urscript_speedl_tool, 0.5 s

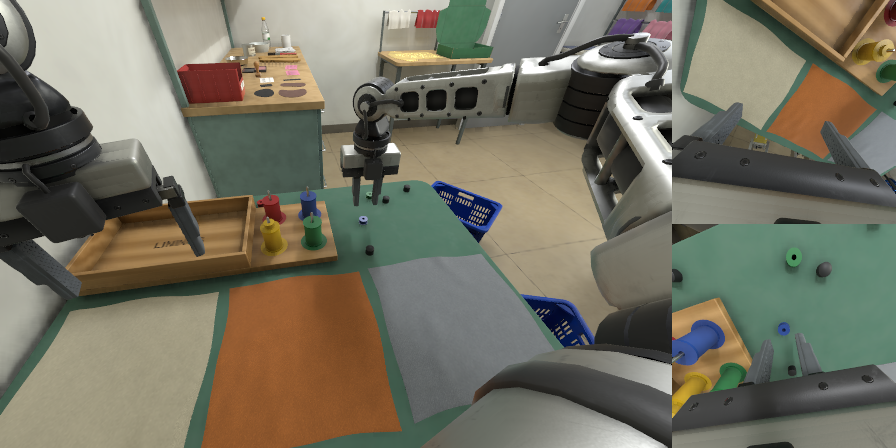R 66 340 460, 0 100 0, 99 0 11, 32. L -216 214 175, 0 100 0, 88 0 47, 110. Base. Head -28 42. Camera 409, 0 67 74, 100 0 0

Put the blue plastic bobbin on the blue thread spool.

speedl(in_tool([0.000, -0.001, 0.024, 0.00, 0.00, 0.00]), a=5) # right
rq_move(181) # right
speedl(in_tool([0.000, 0.000, 0.000, 0.00, 0.00, 0.00]), a=5) # left
rq_move(0) # left
set_base([0.000, 0.000, 0.000])
set_head([0.00, 0.00])
